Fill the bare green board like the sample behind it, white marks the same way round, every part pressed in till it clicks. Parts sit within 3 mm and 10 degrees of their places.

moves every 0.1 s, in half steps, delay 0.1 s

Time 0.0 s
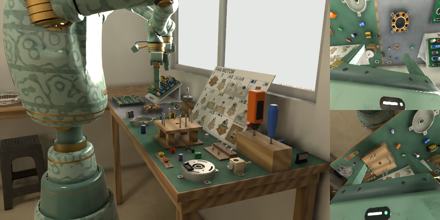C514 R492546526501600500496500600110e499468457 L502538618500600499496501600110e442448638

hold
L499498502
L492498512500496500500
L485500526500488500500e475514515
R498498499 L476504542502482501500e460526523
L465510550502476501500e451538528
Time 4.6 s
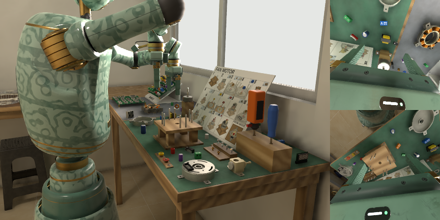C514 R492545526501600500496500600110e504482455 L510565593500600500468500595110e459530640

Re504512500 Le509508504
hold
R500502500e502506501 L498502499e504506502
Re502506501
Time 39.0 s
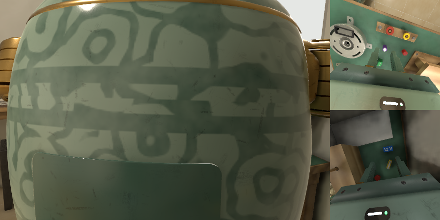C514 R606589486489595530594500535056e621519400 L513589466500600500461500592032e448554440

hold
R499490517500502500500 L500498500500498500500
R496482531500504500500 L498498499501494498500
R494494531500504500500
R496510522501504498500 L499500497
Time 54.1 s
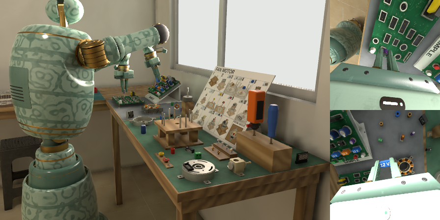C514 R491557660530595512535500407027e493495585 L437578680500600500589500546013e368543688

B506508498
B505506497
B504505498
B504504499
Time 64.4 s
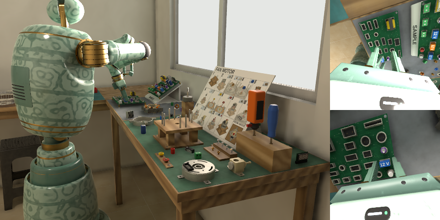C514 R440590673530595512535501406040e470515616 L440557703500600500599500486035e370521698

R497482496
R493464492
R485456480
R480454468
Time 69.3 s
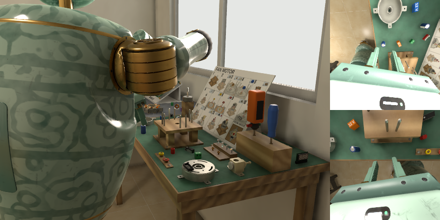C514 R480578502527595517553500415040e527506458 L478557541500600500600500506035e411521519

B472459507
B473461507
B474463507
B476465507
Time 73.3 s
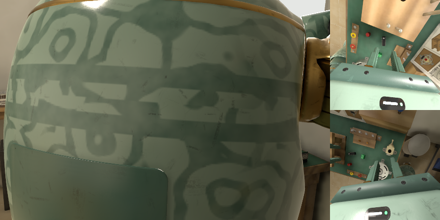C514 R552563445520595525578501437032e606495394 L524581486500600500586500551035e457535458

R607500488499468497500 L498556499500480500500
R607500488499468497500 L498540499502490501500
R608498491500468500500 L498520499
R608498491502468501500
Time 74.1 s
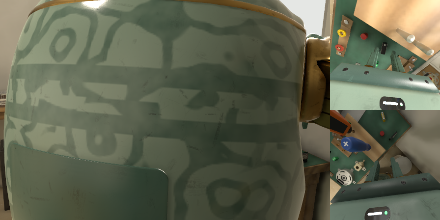C514 R600563442506595532598500481032e630501361 L523592486500600500579500561035e457539456

R552498573501482498500 L500500500
R518498599501492498500e465496579
R498498612
R491500613
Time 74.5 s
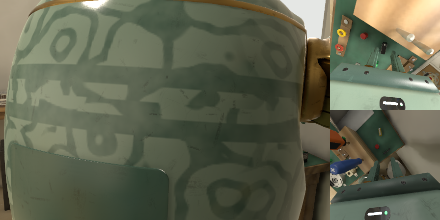C514 R610563459502595532600501493032e624502375 L523592486500600500579500561035e457539456

R489512608
R491530600
R490560573
R492588540
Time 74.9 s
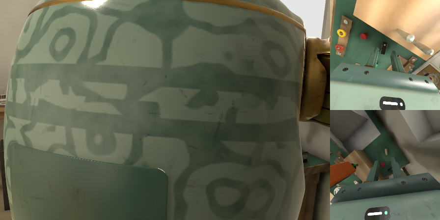C514 R609567481502595532600501493032e610509393 L523592486500600500579500561035e457539456

R495592515
R496580505
R496560500
R496540500
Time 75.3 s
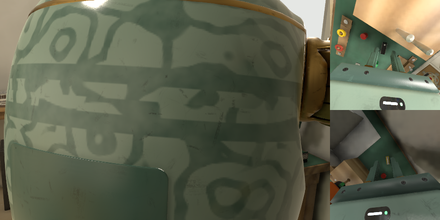C514 R608586485502595532600500493032e607519396 L523592486500600500579500561035e457539456

R496520498
hold
R498500499
hold
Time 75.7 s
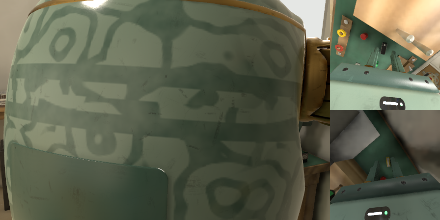C514 R608590485502595532600500493032e606521397 L523592486500600500579500561035e457539456

hold
hold
hold
R497496505 L496498498499498497500
R497496512 L493498497
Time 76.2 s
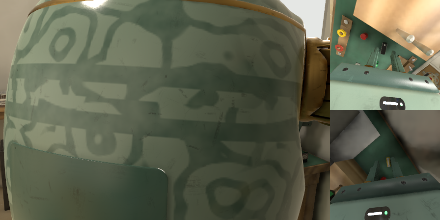C514 R608590485502595532600500493032e606521397 L523592486500600500579500561035e457539456

hold
hold
hold
hold
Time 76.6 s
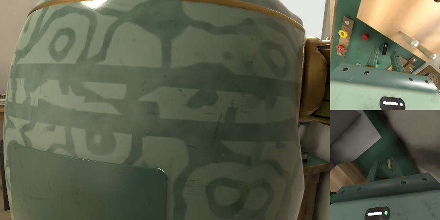C514 R607590486502595532600500493032e604522398 L522592486501600500578499562035e456540456

hold
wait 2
R504494497 L501510498
R508494493 L499522497500498500500
R510514489 L498524499
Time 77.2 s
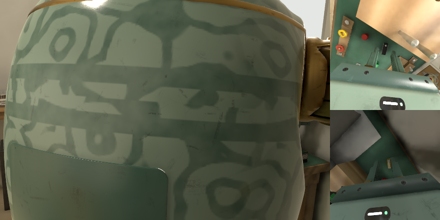C514 R608589486502595532600500493032e605521397 L523594486501600500578500562035e456541456

R510534489 L500518500
R505534494 L500510500
R504522497
R501510498
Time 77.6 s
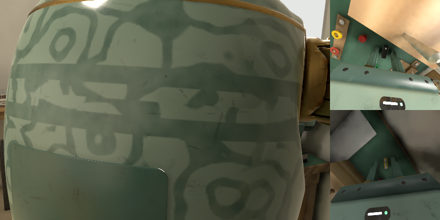C514 R610595485502595532600500493032e605525397 L523597486501600500578500563035e456542455

hold
hold
R498498499500500500468 L498500499502500501466
hold
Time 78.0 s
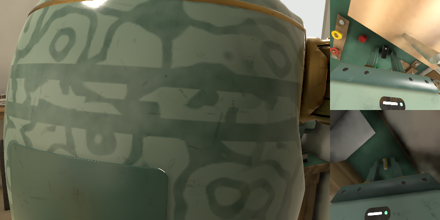C514 R610596484502595532600500493026e605525397 L522597486500600500578500563029e456542455

hold
L501498498
R499494497 L499494497
R498468499 L494476493
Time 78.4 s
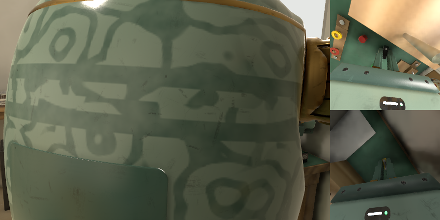C514 R610596484502595532600500493009e606525397 L522597486500600501578499563014e456542455

R500438500 L485456489
R502410496 L475438482497502501500
R501398487 L468430474
R501408461 L462428469500502500500
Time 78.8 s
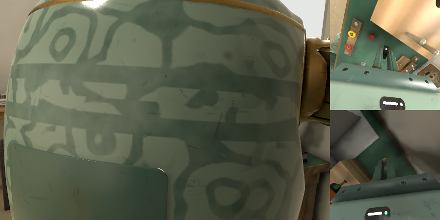C514 R610579484503595532600500493009e610514394 L518585482500600500579500562014e449536458

R502430430500500500500 L460432468500504500500
R502460406 L467442471
R499484394 L477458478
R481492394497494501500 L487478490
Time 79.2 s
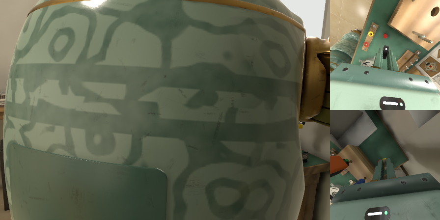C514 R610568465503594533600500492009e623506377 L510573476500600501580499560014e440529459

R458488401497488501500
R433482416497482501500e522480448 L498498499
R414478433499478502500e510478469
R405476444499476502500
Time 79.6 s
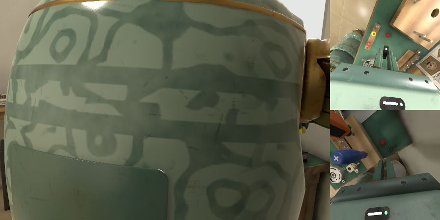C514 R597565447499594533600500505009e629502365 L510572476500600500580500560014e440528460

R401474447497474501500
R400472449497474501500
R401474460500476500500
R417480507500480500500
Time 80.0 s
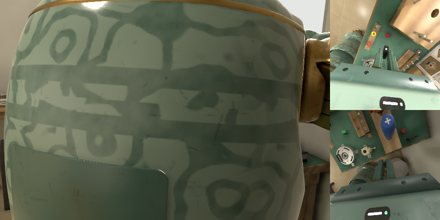C514 R576559437493594532597499523009e628497366 L510572476500600500580500560014e440528460

R437486559499484502500
R463492593
R483496602
R492500583
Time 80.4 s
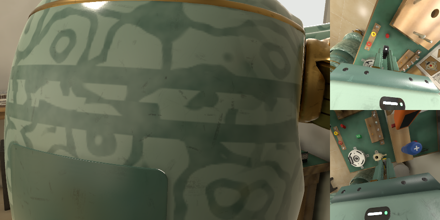C514 R567557454490595530596500530009e618497382 L510572476500600500580500560014e440528460

R496500556
R500498529
hold
hold
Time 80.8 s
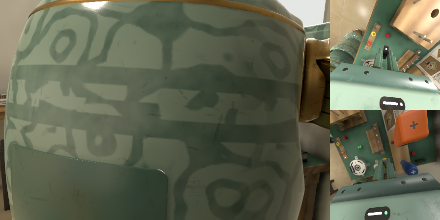C514 R566557462490595531596500529009e614498387 L510572476500600500580500560014e440528460

hold
B500503499
B501512498
B503525496
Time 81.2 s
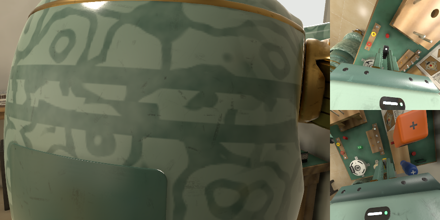C514 R566557462490594531596500529009e613498387 L509572477500600501580500560014e438528461

B504537494
B505547492
B505555490
B506559489
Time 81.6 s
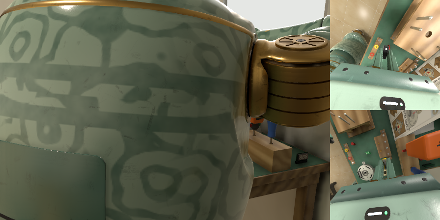C514 R551557470491594532596500527009e597498394 L494572486500600500581500558014e424528472

B506560489
B506559490
B505554491
B505546492
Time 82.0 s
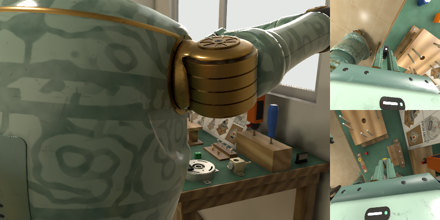C514 R532557481492595532597500524009e576498403 L476572499500600500583500556014e406528486

B504536494
B502524496
B501511498
hold
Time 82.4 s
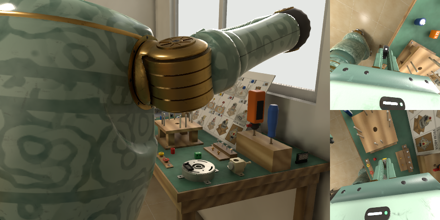C514 R524557486493595532597500523009e567498407 L468572504500600500584500555014e398528493

B501501500
B502503500
B503504499
B504505499
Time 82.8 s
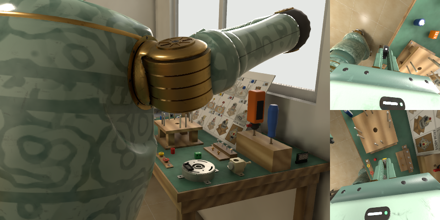C514 R524557487493595532597500523009e566498408 L468572505500600500584500554014e397528494

B505507499
B506509498
B507510498
B508511498
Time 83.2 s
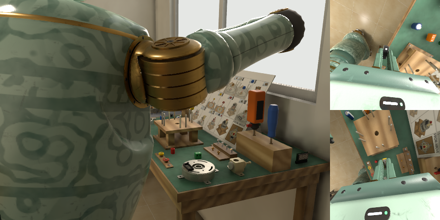C514 R522557490493595532598500522009e564498412 L467572509500600500584500554014e396528498

B509512498
B510513497
B511514497
B511516497
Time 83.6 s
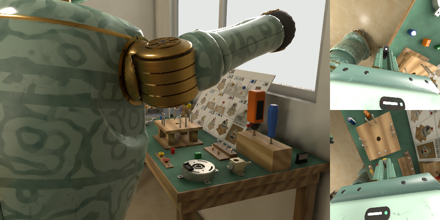C514 R520557496493594532598500521009e562498417 L465572515500600500585500553014e394528505

B512517497
B513518497
B514519496
B515520496
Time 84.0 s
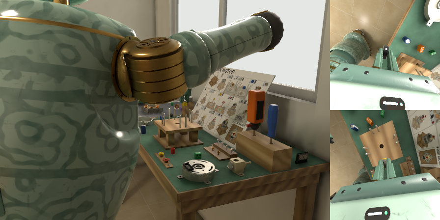C514 R517557504493595532598500520009e558498425 L462572524500600500585500552014e391528514

B516521496
B516523496
B517524496
B517524495
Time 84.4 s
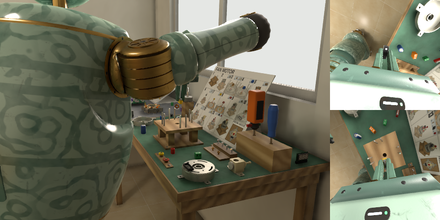C514 R513557514494594532598500519009e553498434 L458572534500600500586500551014e387528526

B518524495
B519526495
B519527495
B520527495
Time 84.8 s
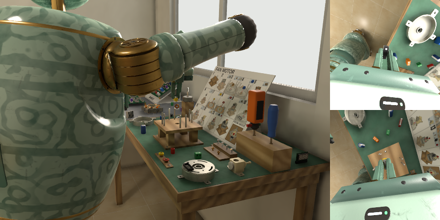C514 R509557525494595532598500517009e548498445 L455572547500600500587500550014e383528539

B520528495
B521529495
B521529494
B522529494
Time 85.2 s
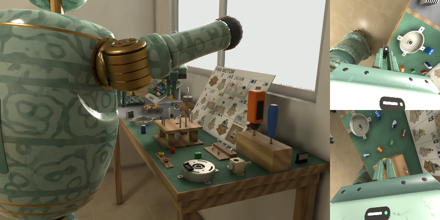C514 R505557538495595532599500516009e542498457 L451572560500600500587500549014e379528554

B522530494
B522531495
B522531495
B523531494
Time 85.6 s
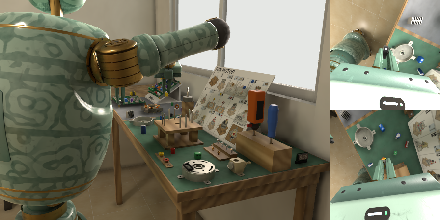C514 R500557552495595532599500514009e536498470 L446572575500600500588500547014e375528570

B523531494
B523532494
B523532494
B524532494
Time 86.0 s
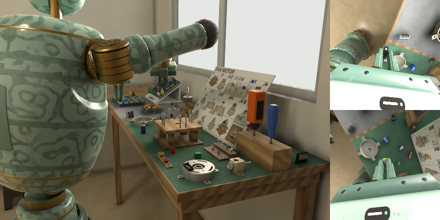C514 R496557566496595532599500512009e530498484 L442572590500600500589500545014e371528586

B524532494
B523532494
B523531494
B523531494
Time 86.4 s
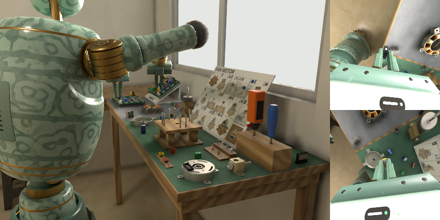C514 R492557579496595532599500511009e526498494 L439572604500600500590500544014e368528599

B523532494
B523532494
B523531494
B522530494
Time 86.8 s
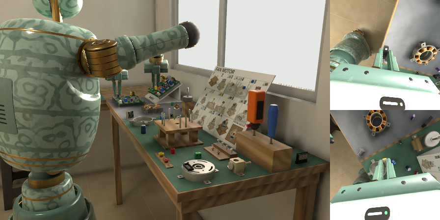C514 R488557595497595533600500509009e519498511 L435572621500600500591500542014e364528620

B521530494
B521530495
B521529495
B521528495
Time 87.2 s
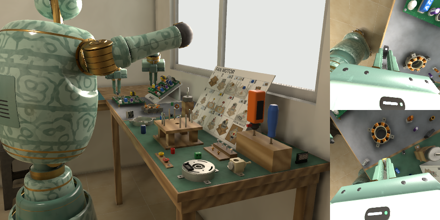C514 R484557609498595533600500507009e514498524 L432572636500600500591500541014e361528635

B521528495
B520527495
B519526495
B519526495
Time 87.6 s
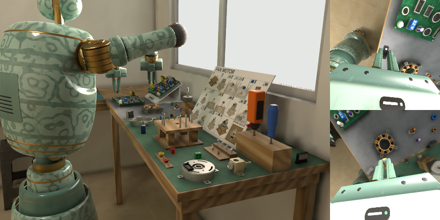C514 R481557621498595533600500505009e510498537 L430572649500600500592500539014e358528650

B518525495
B517524495
B517523496
B517522496
